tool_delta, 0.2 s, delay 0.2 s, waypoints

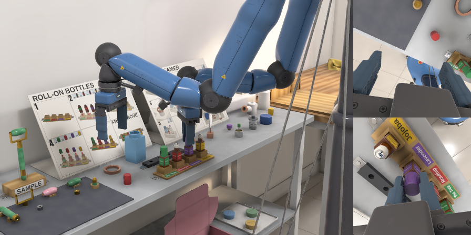R 33 593 1572, 0 100 0, 31 0 -95, 25. L -196 474 1345, 0 100 0, 45 0 90, 94. Base. Camera 681, 0 31 95, 100 1 0

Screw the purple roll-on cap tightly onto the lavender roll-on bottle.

R500500502500500499505 L500500500 B500500500
